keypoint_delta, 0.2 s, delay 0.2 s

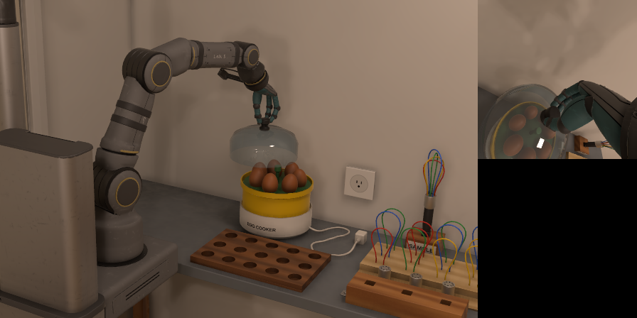R 84 558 1912, 0 100 0, 68 0 73, 21, tips 13 21 104, 18 54 105, 3 55 105. Base. Camera 1701, 1 33 94, 100 -3 0

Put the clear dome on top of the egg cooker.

R539503479510500511491500488t501516496i499489496m501495498 B500500500
